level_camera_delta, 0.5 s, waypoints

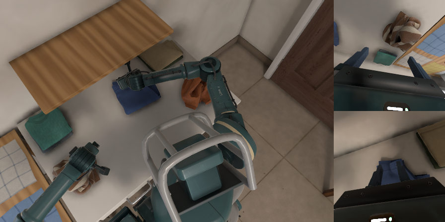R -199 997 662, -39 71 59, 83 -1 56, 38. L -313 904 237, -32 91 26, -63 0 -77, 110. Base. Camera 1891, 1 90 43, 100 -1 0

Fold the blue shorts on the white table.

R531485461495500498514 L500500500 B500500500
